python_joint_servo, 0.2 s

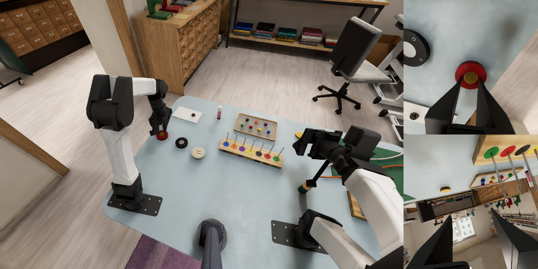R joints -13 -39 149 11 68 -7, 349 -305 122, 86 19 -48, -16 98 10, 75. L joints -2 22 100 55 90 0, 387 309 25, 6 -1 -100, -3 100 -1, 32. Camera -85 15 640, 62 12 -77, 19 -98 0
right.servo_j([-0.227, -0.673, 2.605, 0.186, 1.183, -0.115])
right.gripper.move(0.075)
left.servo_j([-0.032, 0.377, 1.751, 0.954, 1.564, -0.001])
left.gripper.move(0.032)

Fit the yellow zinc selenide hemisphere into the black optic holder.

left.servo_j([-0.032, 0.377, 1.756, 0.951, 1.564, 0.000])
